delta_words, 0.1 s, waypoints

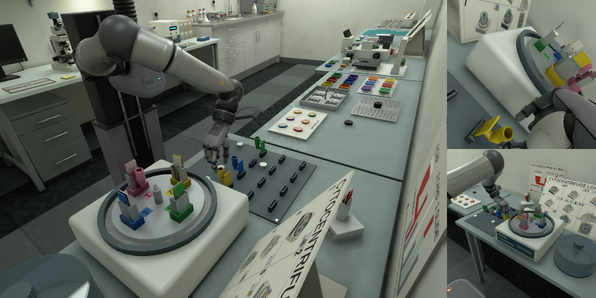R -30 409 585, 5 100 -4, -58 0 -81, 20, tips 13 16 105, 13 62 106, 5 37 62, -8 34 55. Base. Camera 489, -3 52 85, 100 5 0

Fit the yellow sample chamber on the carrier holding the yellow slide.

R left 1 down 20 near 1 tipaway 0 close 7t499506500i499494500m500500500r500500500 B500500500
